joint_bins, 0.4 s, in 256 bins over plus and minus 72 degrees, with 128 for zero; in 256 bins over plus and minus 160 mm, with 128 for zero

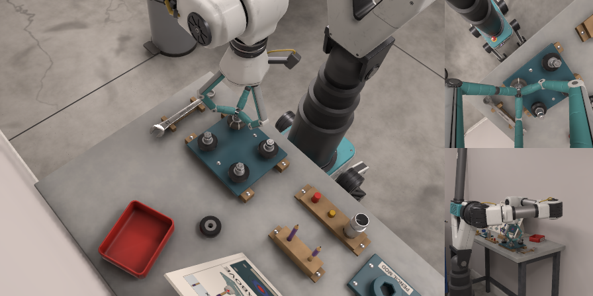R joints 101 29 -90 120 -85 90 -113, 371 -10 41, 0 0 -100, 91 40 0, 8, tips 0 -10 167, 9 5 167, -9 5 166. Torso joints 263. Camera 720 312 705, -36 -37 -86, -77 63 6

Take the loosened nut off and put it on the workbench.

129 128 129 128 129 129 128 0 128 128 128 128 128 128 128 128 128 128
